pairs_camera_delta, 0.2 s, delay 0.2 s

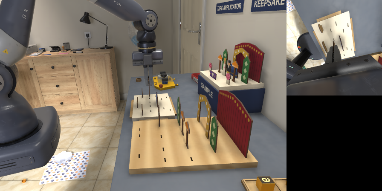R 22 -51 748, 6 93 36, 100 -6 -2, 2. Base. Camera 336, -7 -93 -37

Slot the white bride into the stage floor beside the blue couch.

position x=+0 y=+20 z=+12 rotation rx=+0.2 ry=+0.0 rz=-0.1 grip=-2 | base forward=+0 left=+0 turn_left=+0.0
